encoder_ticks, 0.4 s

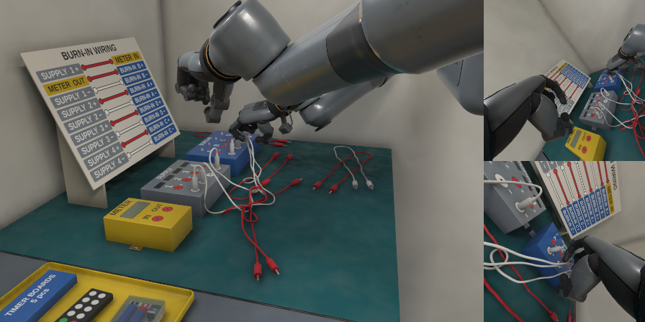R joints 19 61 -58 117 -9 -79 68, 528 -282 82, 15 -48 -86, 98 -3 19, 12, tips 18 30 108, 26 72 111, 6 44 75, -13 41 67. L joints 34 92 -55 137 25 -13 56, 503 122 259, 30 -33 -89, -63 64 -45, 7, tips 17 -30 108, 25 -63 109, 6 -44 75, -13 -40 66. Torso joints 702. Base. Camera 256 760 424, 26 -90 -35, -96 -27 0
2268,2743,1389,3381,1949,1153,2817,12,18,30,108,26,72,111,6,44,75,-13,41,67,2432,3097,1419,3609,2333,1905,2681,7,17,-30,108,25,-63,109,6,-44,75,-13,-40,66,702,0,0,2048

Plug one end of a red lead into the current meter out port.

2180,2790,1381,3387,1843,996,2885,6,18,30,108,25,60,108,6,44,75,-13,40,67,2432,3096,1417,3604,2336,1911,2679,7,17,-30,108,26,-63,109,6,-44,75,-13,-41,66,702,0,0,2042
